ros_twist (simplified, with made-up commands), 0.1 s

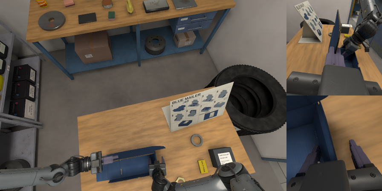R 150 -85 33, 47 3 -88, 19 -98 6, 71. L 147 141 230, 27 -95 -16, -96 -26 -10, 3. Base. Camera 216 7 997, 36 4 -93, 11 -99 0

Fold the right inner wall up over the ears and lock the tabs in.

right_twist: {linear: {x: 0.016, y: 0.014, z: 0.006}, angular: {x: -0.02, y: -0.06, z: 0.04}}
right_gripper: {position: 0.031}
left_twist: {linear: {x: 0.000, y: 0.000, z: 0.000}, angular: {x: 0.00, y: 0.00, z: 0.00}}
left_gripper: {position: 0.000}
cmd_vel: {linear: {x: 0.000, y: 0.000}, angular: {z: 0.00}}
